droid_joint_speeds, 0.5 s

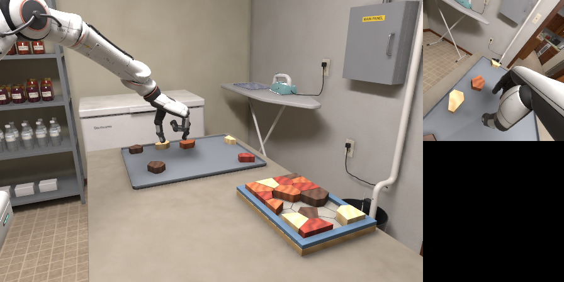R joints -44 50 69 -48 40 63, 676 530 920, 0 14 -99, 100 0 0, 42, tips 21 23 177, 22 110 178, 8 61 106, -14 57 94, -31 55 84. Torso joints 554. Base. Camera 388 -586 1283, 35 88 -32, 93 -38 -2

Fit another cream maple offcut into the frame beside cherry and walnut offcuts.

[-0.16, 0.31, -0.47, 0.18, 0.09, -0.26, 0.70, 0.000, 0.000, 0.000, 0.000, 0.000, 0.000, 0.000, 0.000, 0.000, 0.000, 0.000, 0.000, 0.000, 0.000, 0.000, 0.000, 0.000, 0.000, 0.000]
